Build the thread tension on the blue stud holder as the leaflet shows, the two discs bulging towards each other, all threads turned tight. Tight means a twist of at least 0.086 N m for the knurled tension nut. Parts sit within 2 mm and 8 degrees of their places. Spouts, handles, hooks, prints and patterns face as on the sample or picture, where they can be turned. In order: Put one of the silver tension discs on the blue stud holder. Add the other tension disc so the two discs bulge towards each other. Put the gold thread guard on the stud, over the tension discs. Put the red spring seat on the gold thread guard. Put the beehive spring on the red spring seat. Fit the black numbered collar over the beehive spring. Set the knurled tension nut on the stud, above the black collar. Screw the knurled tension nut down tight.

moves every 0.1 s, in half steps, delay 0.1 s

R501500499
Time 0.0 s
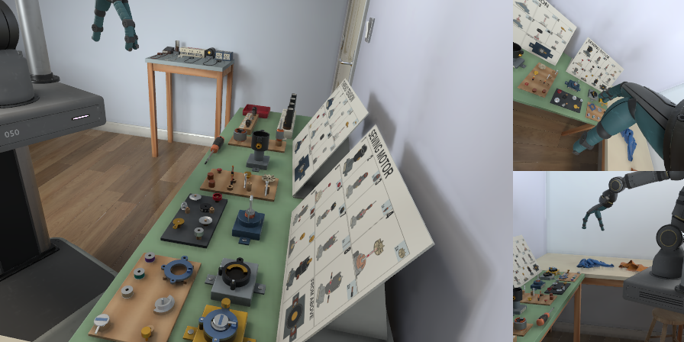C527 R437525415500600500584500447081t513490603i518589604m503590605e341465455

B505500500
B517501500
B533501500
B546501500
B554502500
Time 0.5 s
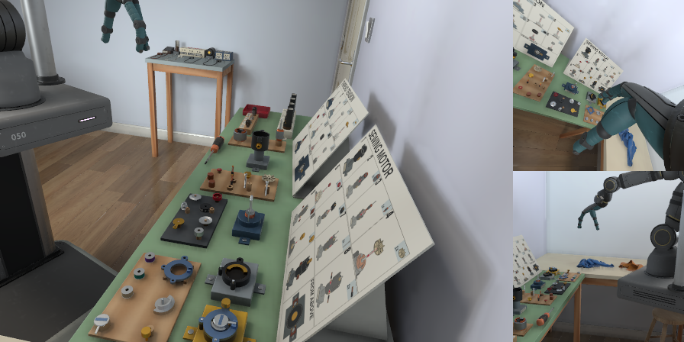C527 R447525408500600500584500446081t513490603i518589604m503590605e352465449

B555502500
B550502500
B539501500
B524501500
hold
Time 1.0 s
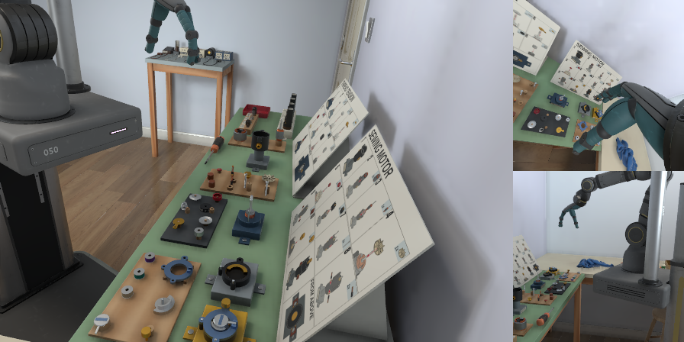C527 R467525397500600500584500447081t513490603i518589604m503590605e370465438

hold
hold
hold
hold
R501502499
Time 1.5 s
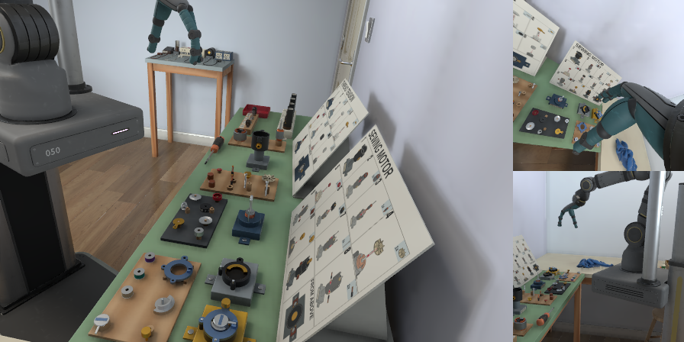C527 R467525397500600500584500447081t513490603i518589604m503590605e372465437

R501508499e500510500
R501522499e500522500
R500538497e500538500
R500552497e500548500
R500566497e501554499
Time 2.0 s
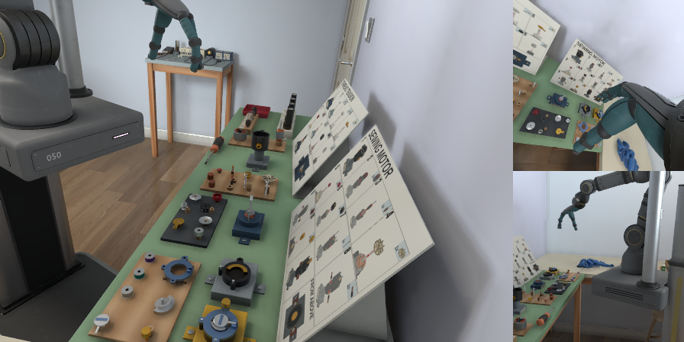C527 R467529397500600500585500447081t513490603i518589604m503590605e372468437

R501568499e503556500
R501562499e500558500
R501560499e500558500
R500556497e499558501
R500558497e500558500
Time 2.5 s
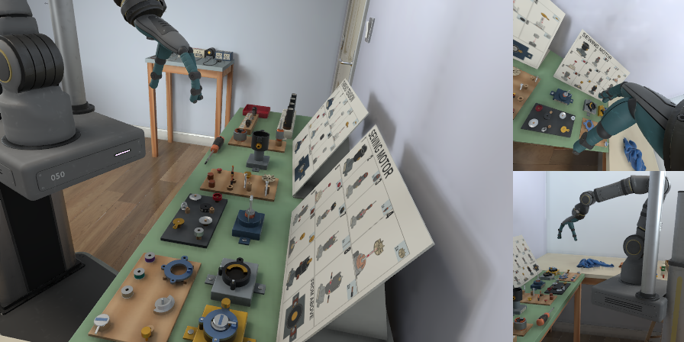C527 R467542397500600500584500446081t513490603i518589604m503590605e372481437

R500558500e500558500
R500558500e500558500
R501556499e500558500
R501554499e500558500
R500556497e500558500
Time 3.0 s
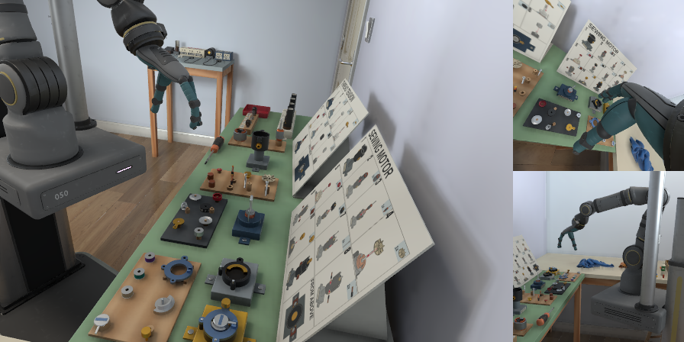C527 R467554397500600500584500447081t513490603i518589604m503590605e372492437

R500558497e500558500
R500558497e500558500
R501556499e500558500
R501546499e497558500
R500534500e497548500
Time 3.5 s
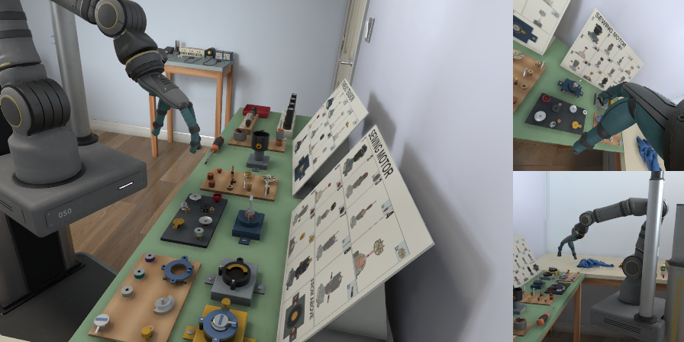C527 R467564397500600500584500446081t513490603i518589604m503590605e372503437

Re497532500
hold
hold
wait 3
Ri499500500m500492500
Ri497500500m500471494
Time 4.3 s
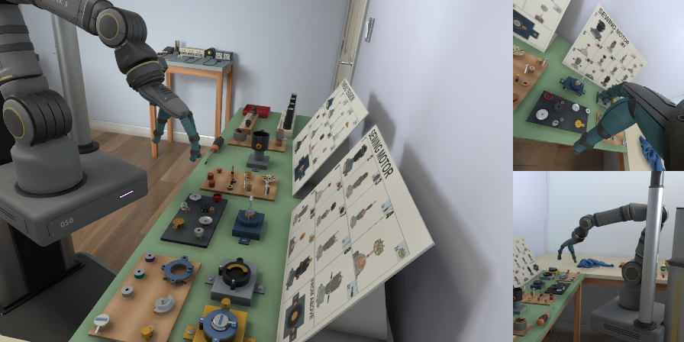C527 R467567397500600500584500447081t513490603i518589604m503589605e372507437

Ri496500500m501454476
Ri496500500m502459464
Rm503477468
hold
Rm500498493
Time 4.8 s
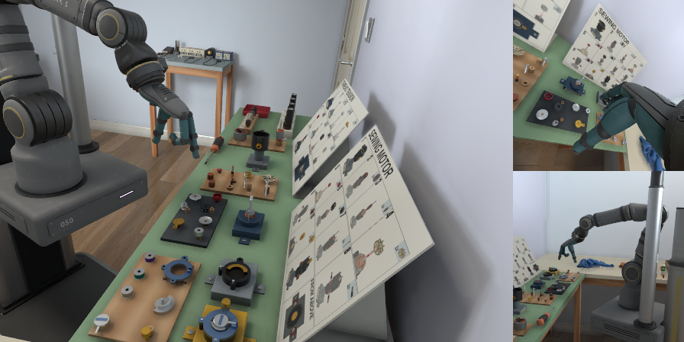C527 R467567397500600500584500447061t513490603i513588604m505539572e372507437

Rm500499495
R503504500t500503501i500496501m500500496
R506514508500498500500t500508501i500491498
R513532521500496500500t500511497i500488492
R524554536500494500500t500512492i500490489
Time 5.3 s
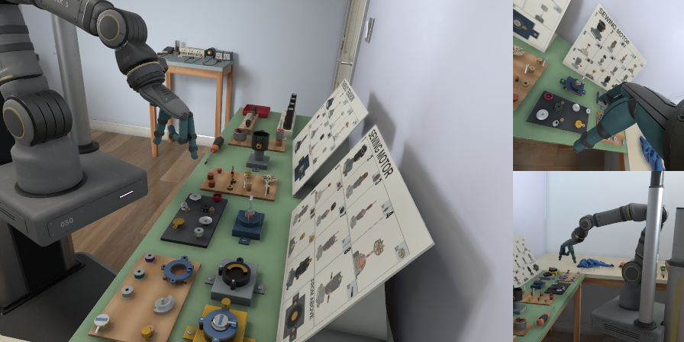C527 R468568397500600500585500447050t513495604i513579605m505537562e372507437

R529576547500492500500t500511487i500491488
R532594553500492500500t500510489i500491493
R529606550501492501500t501511493i501491496
R522608540501492501500t500505499i500500499
R516600529t500509498i501492498m500500499
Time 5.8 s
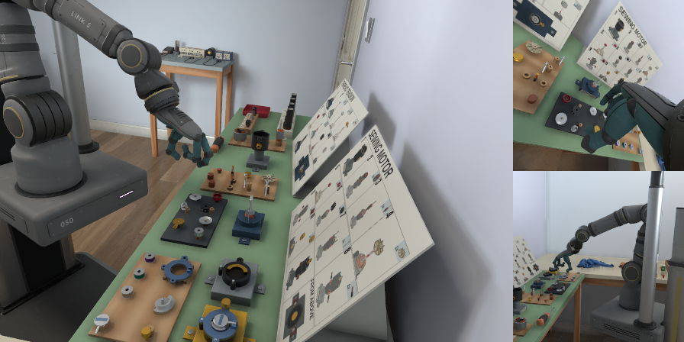C527 R473584406500600499587500451025t514513591i513564591m505537562e381505435

R509580517501494499500t500502499i500497500m499500500
R504558510t500502499m500500501
R502536504501496499500t501505498i501494498m500500499
Rt500498500i500501500m501500500
Rt500499501
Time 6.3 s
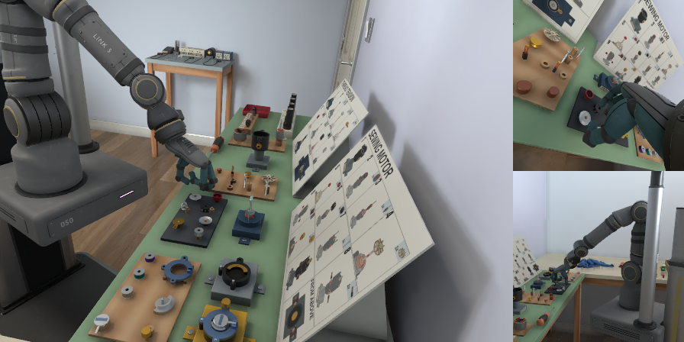C527 R474597410500600500589500454016t514519590i514558590m505537562e388505433

Rt500498501m500500501
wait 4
R500500497
hold
hold
R500514500
R500526500
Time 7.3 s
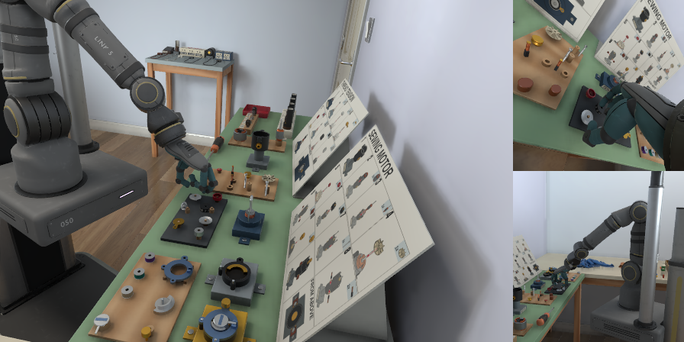C527 R475598409500600500589500454019t514517591i514561591m505537563e388505433

R500534500
R500532500
R500522500
hold
hold
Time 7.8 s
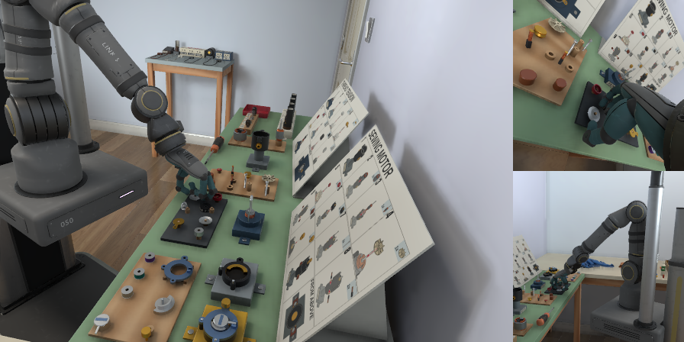C527 R474603410500600500589500454019t514517591i514561591m505537563e392505431

hold
hold
hold
Rt500503500i500498501
Rt500505500i500496501
Ri500495500
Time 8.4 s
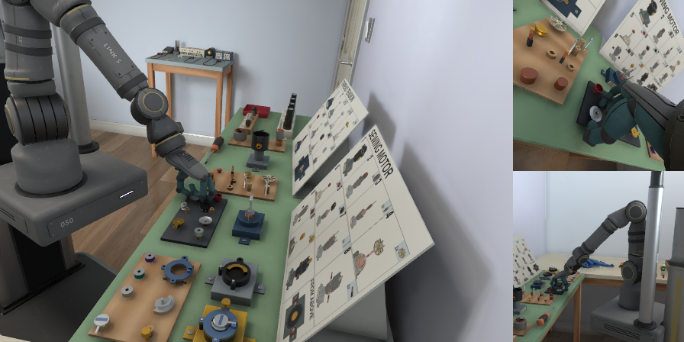C527 R474603410500600500589500454018t514518591i514560592m505537563e392505431

Ri501495500
Ri501495500
Rt500498500i501495500
Rt500499499i500499499m500500499
Rt500502499i500498498m500500497
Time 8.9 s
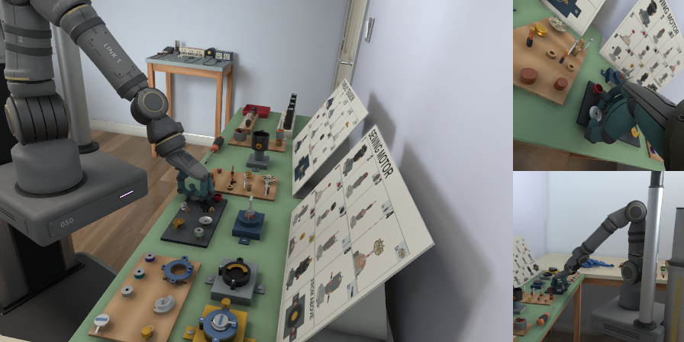C527 R475603410500600500589500454013t514520591i515554592m505537563e392505431

hold
Rt501504499i501497499m500500497
R501498499m500500497
R500488497i500497500
R503474497m500500497
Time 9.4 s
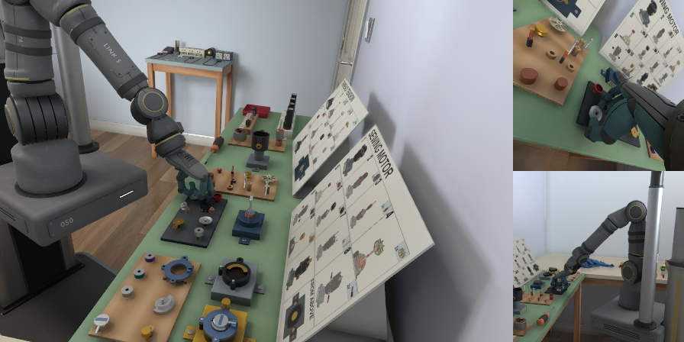C527 R474603410500600500589500454010t515523590i515554591m505537558e392505431

R514452488
R531434479
R554428463
R578428447
R593438437
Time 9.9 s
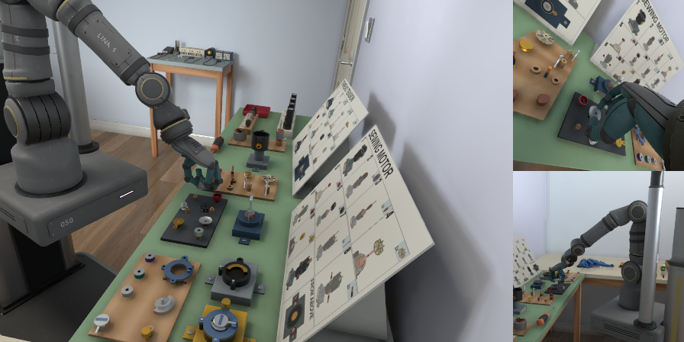C527 R481592405500600500589500454010t515523590i515554592m505537556e391504430

R600450430
R597468430
R593482434
R577494446
R556500459
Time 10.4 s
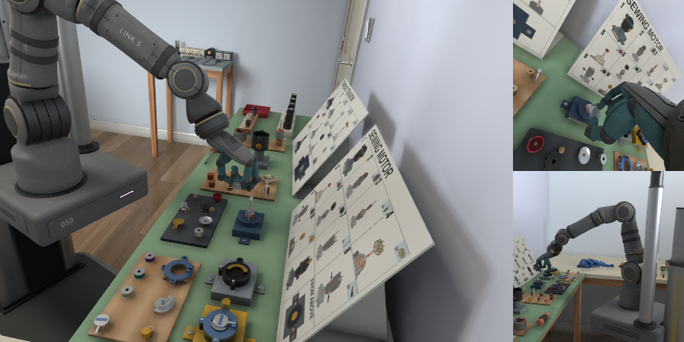C527 R498585394499600500589501454010t515523590i515554592m505537556e403507421

R533502474
R519502485
hold
hold
Rt499501500i501496498m500501499
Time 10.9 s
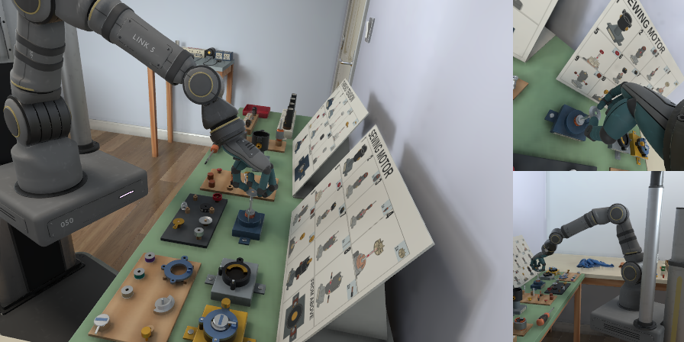C527 R504586390500600500589500454010t515523590i515554592m505537556e409509416

hold
hold
R497506500
R496512502
R496520502
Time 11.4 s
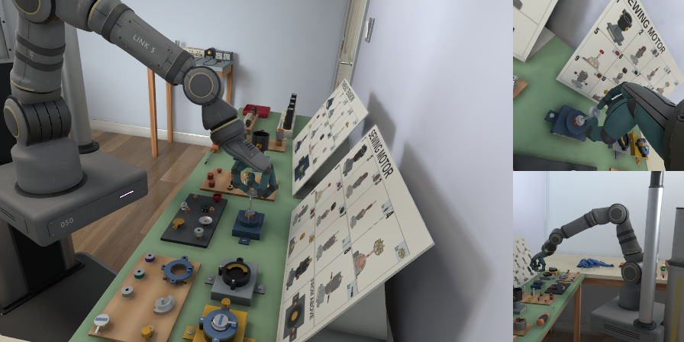C527 R504586390500600500589500454010t514523591i515554592m505538555e409509416

R497524500
R499532499
R499540499
R499542499
R499538499
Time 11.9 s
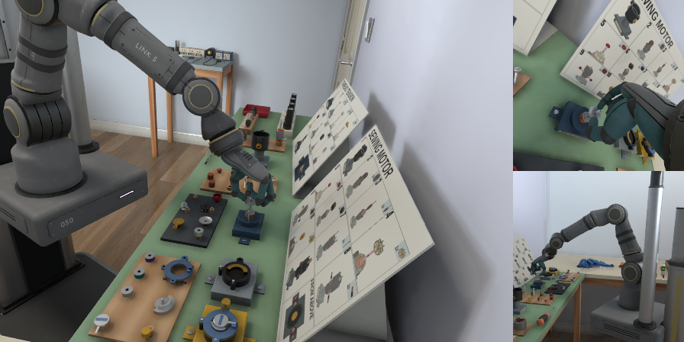C527 R504593390500600500589500454010t514523591i515554591m505538555e411510415

R499526499
hold
hold
hold
hold
Rt500501499i500498499
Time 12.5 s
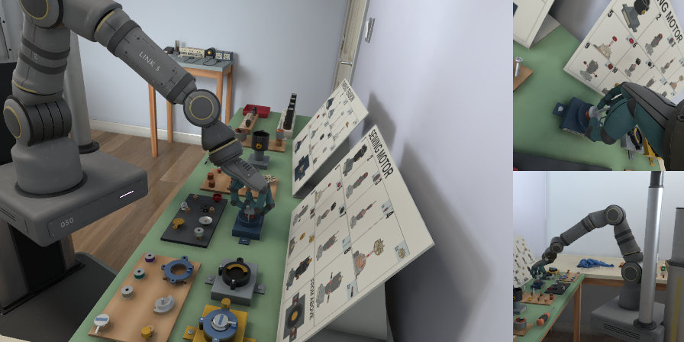C527 R504596390500600500589500454010t514523591i515554591m505538555e413511415

Ri500499500
Rt500499500i500501500
Rt500498500i500501500
Rt500497501i500502500
Rt500497500i500503500
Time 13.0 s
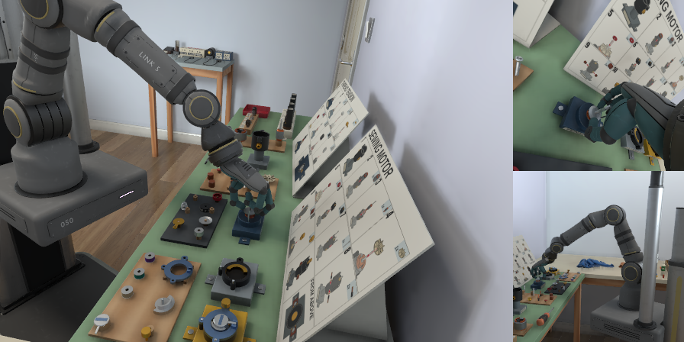C527 R504596390500600500589500454012t514522591i515555592m505538555e413511415

Rt499495500i499506500m500500502
Rt499497500m500499504
Rt500498500m500500505
Rm500500504
R500496500m500500503
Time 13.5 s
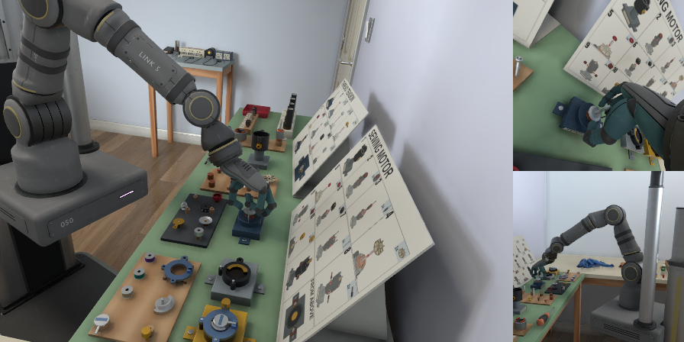C527 R504596390500600500589500454019t514517591i514561592m505537560e413511415

R500482500m500499502
R499464499m500499502
R486442498
R467432494
R432456490
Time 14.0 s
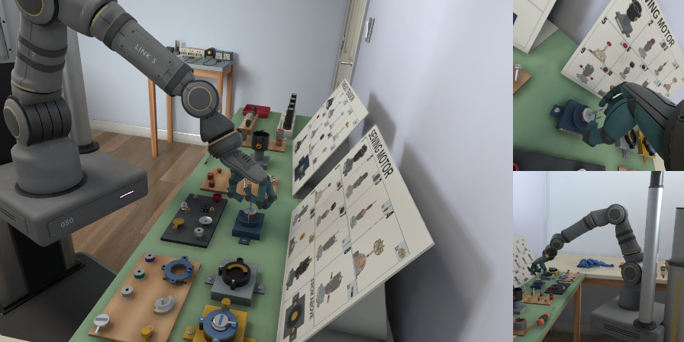C527 R503590390500600500589500454019t514517591i514561592m505536562e410510416

R404494488
R404540488
R418570491
R442574491
R459558494
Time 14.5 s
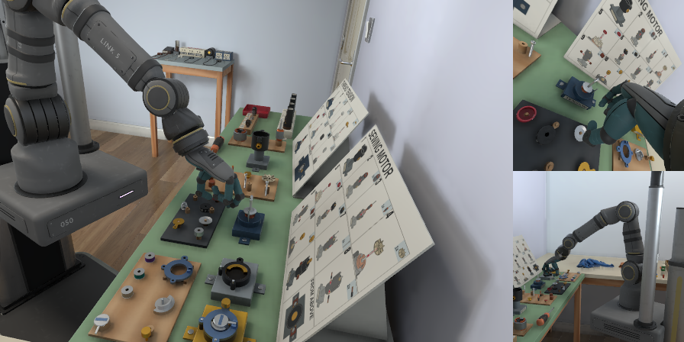C527 R486594388500600500589500454019t514517591i514561592m505536562e400506421

R473536496
hold
R493508499
hold
hold
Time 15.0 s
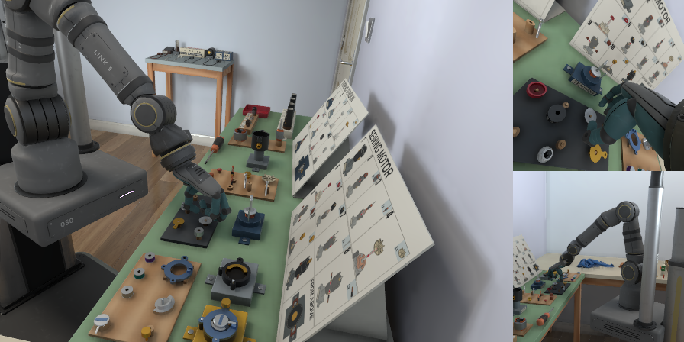C527 R483599387500600500589500454019t514517591i514561592m505536562e400506421

hold
R500506500
R500514500
R500518500
R500518500
R500514500
hold
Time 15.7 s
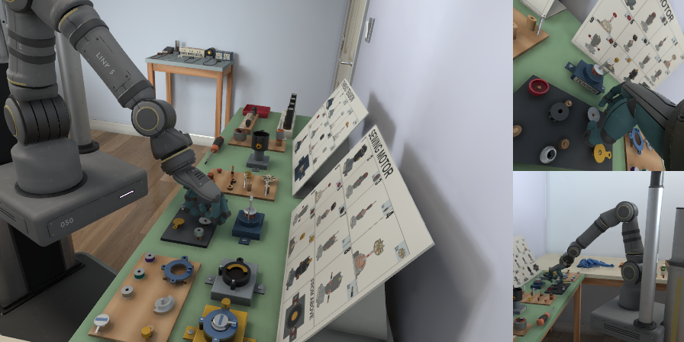C527 R483602388500600500589500454019t514517591i514561592m505536562e401506420

hold
hold
hold
Rt500503500i500497500
Rt501505500i501495500
Ri501495500
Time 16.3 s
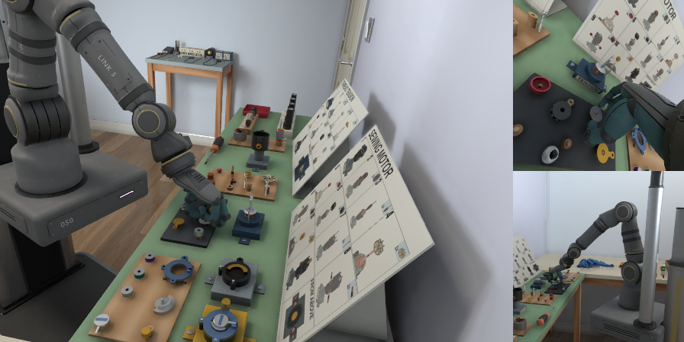C527 R483602388500600500589500454016t514519591i514559592m505536562e402506420

Rt500503500i500495500
Rt500502500i500495500
Rt499498499i500499499
Rt500500499i501498499m500500498
Rt500502499m500500497
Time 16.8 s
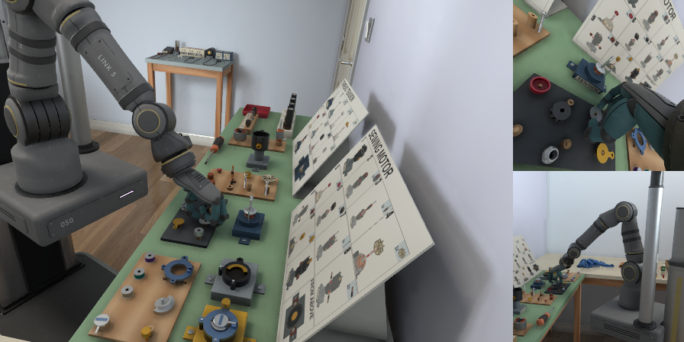C527 R483602388500600500589500454013t514520591i515555592m505536562e402506420

Rt500504499i500497499
Ri500497499m500500497
R499498499i500496499m500500497
R500490497
R501476499m500500498
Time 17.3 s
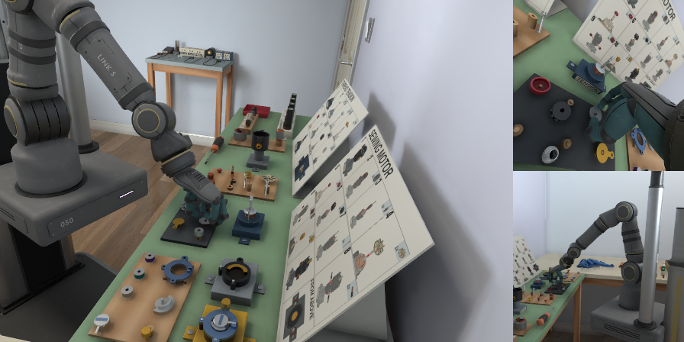C527 R483602388500600500589500454010t514523590i515554591m505536557e401506420

R510450498t501503499i501496499m500501498
R521430501
R545418505
R570420508
R588440509
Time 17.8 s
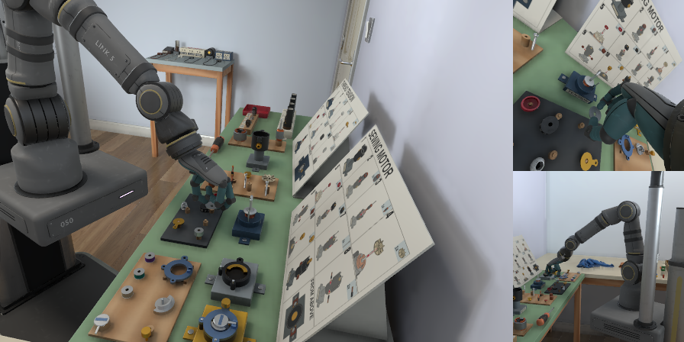C527 R488590388500600500589500454010t515523591i515554592m505537555e399506422

R594462509
R582484507
R562496504
R540500502
R523500499
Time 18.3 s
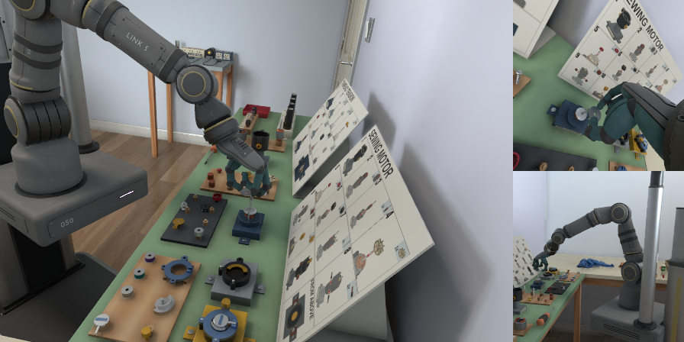C527 R503586390499600500589500454010t515523591i515554592m505537555e408509416

hold
hold
hold
hold
R499504501
R499510501
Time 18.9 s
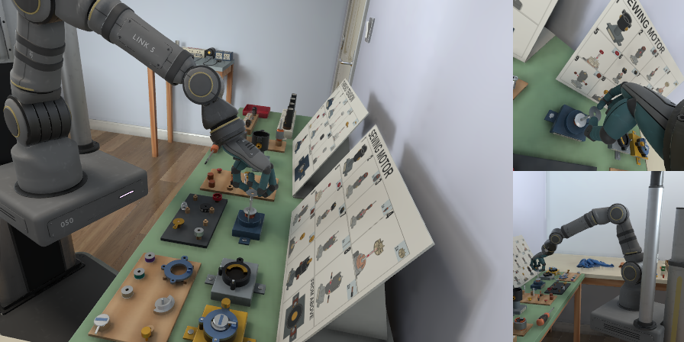C527 R504586390500600500589500454010t515523591i515554592m505537555e409509416

R499518501
R499524501
R500532500
R500536500
R500536500
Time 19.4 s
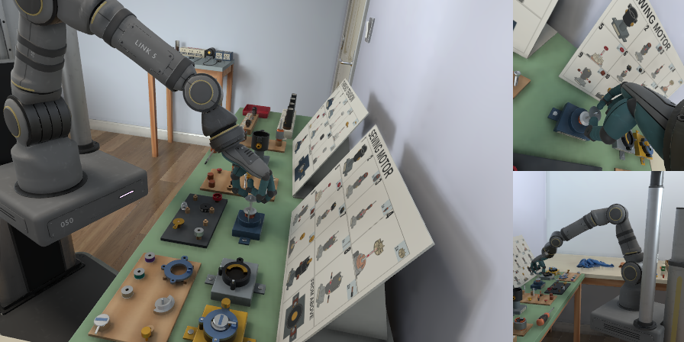C527 R504589390500600500589500454010t515523590i515554592m505537555e410510416

R500540500
R500540497
hold
hold
hold
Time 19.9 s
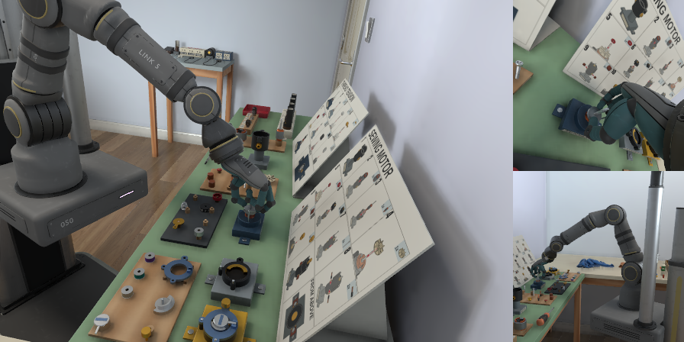C527 R504595390500600500589500454010t515523591i515554592m505537555e412511415

hold
hold
hold
hold
Rt500501499i500498499
Rt500499500i500501500
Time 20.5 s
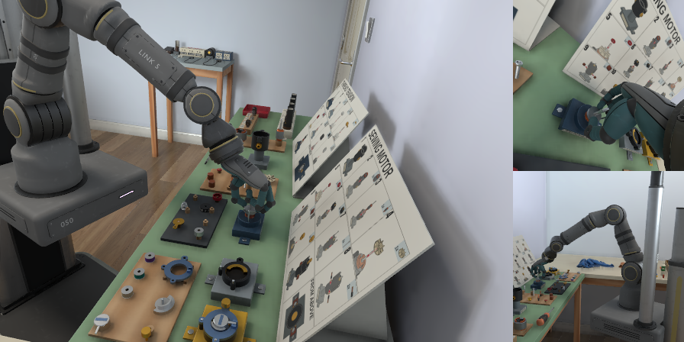C527 R504595390500600500589500454010t515523591i515554592m505537555e412511415

hold
Rt500498500i500502500
R500500500t500497500i500503500
Rt499496500i499505500
Ri499505500m500499503
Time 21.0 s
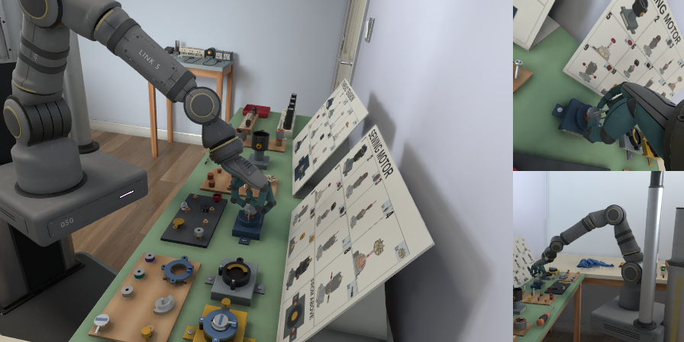C527 R504595390500600500589500454016t515520590i515558592m505537555e412511415

Rt499498500m500500505
Rm500500505
Rm500500504
R501488499i500500499
R499474499
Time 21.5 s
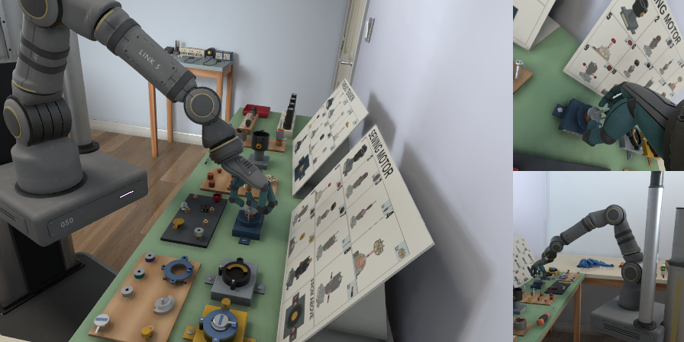C527 R504595390500600500589500454019t514518590i514561592m505537561e412511415

R489454497
R472438495500498500500
R439448489
R408474484500496500500
R384510480
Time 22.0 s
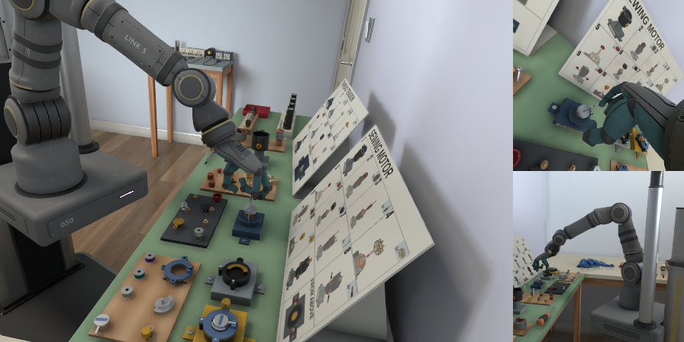C527 R497586389500600500589500455019t514518590i514561591m505537562e403507419

R376540479500496500500
R384558480
R395564480
R416556484501498501500
R440544487501496501500
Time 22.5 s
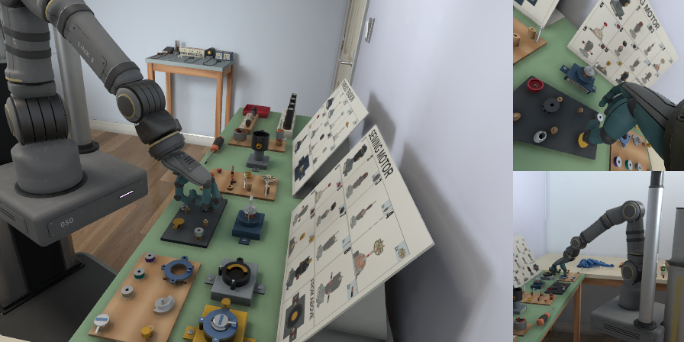C527 R475595385500600500590500457019t514518590i514561591m505537562e394505426

R463528492
R480518495
hold
hold
hold
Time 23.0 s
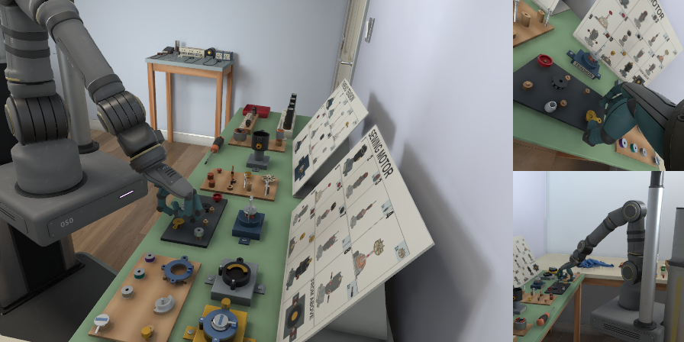C527 R471599384500600500591500458019t514518590i514561591m505537562e393505426

R499500499
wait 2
R500506500t500501500i500499500
R501512501t500503500i500498500
R500516503t500508498i501492498m500500499
R501516501t500502500i500498500m500500501
R500510500t500507498i501493498m500500499
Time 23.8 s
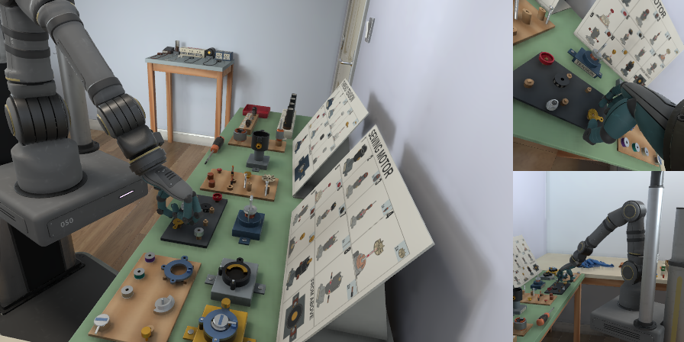C527 R471601385500600500591500458014t514521590i514558591m505537562e394505425

Rt500497501i500503501m500500501
hold
hold
hold
hold
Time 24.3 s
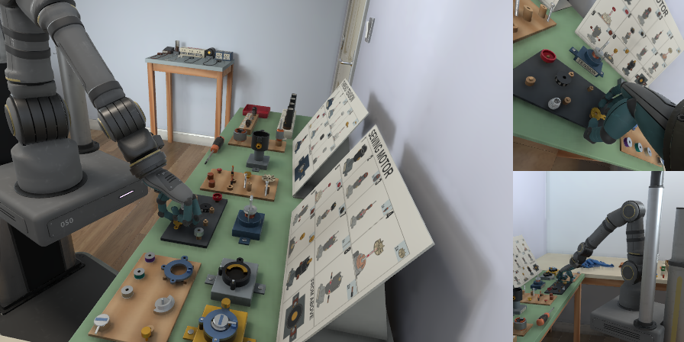C527 R471602385500600500591500458015t514520590i515559591m505537562e394505424

Rt500503500i500498500
Rt500505500i500495500
hold
Ri500495500
Rt500501500i500495500
Rt500497500
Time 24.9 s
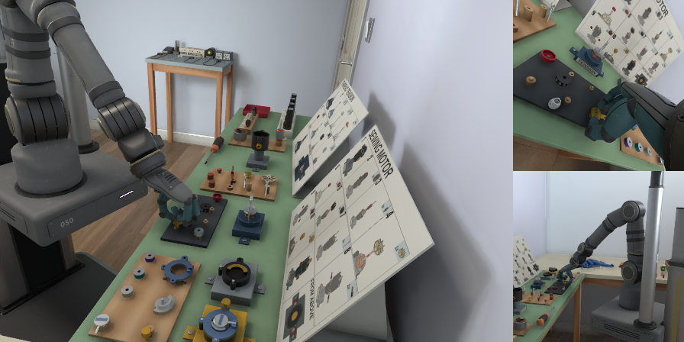C527 R470602385500600500591500458008t514524591i515553592m505537562e394505425

Rt500500499i500499499m500500499
Rt500502498i500499498m500500497
Ri500499499
Rt500504499i500497499m500500497
Rm500500497
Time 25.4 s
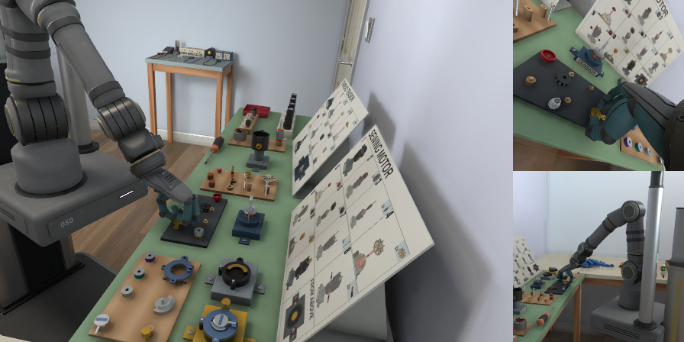C527 R470602385500600500591500458008t514524590i515553591m505537559e394505425

R501490499
R503478500t501502499m500500497
R517456502
R535440503
R564430506
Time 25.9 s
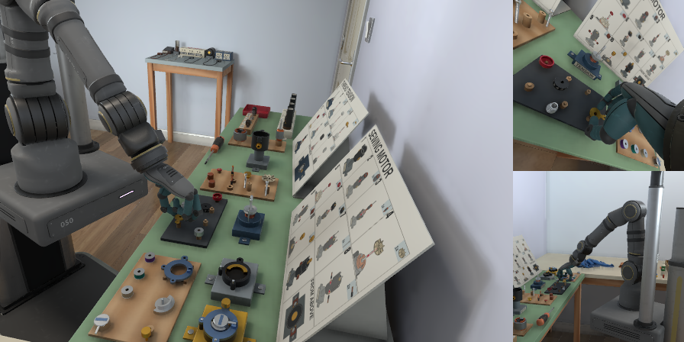C527 R473597385500600500591500458008t515524590i515553591m505537556e393505427

R588432509
R606440513
R614452514
R614468514
R606482513e562520446
